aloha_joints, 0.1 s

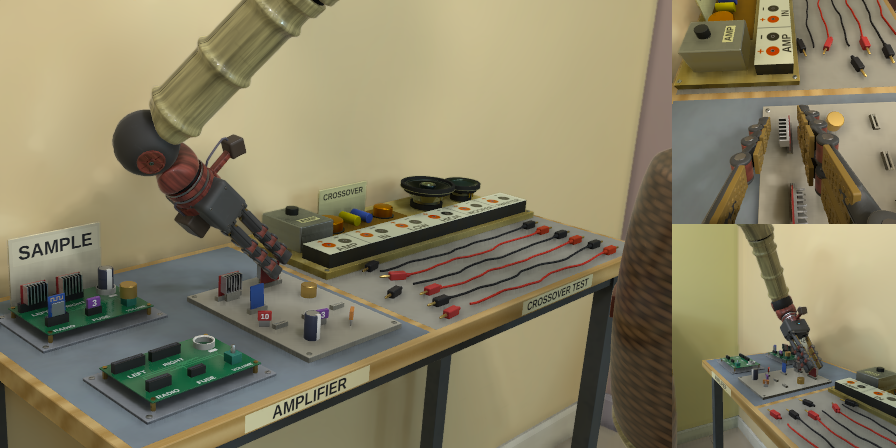R joints -13 73 9 55 -38 77 -35, 695 -21 54, -28 -67 -69, -93 38 0, 32. Torso joints 391. Camera 131 1127 509, 35 -89 -30, -92 -39 6
[-0.219, 1.281, 0.152, 0.964, -0.659, 1.339, -0.608, 0.24, 0.391]

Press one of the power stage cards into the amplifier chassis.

[-0.220, 1.283, 0.150, 0.960, -0.659, 1.343, -0.609, 0.00, 0.391]
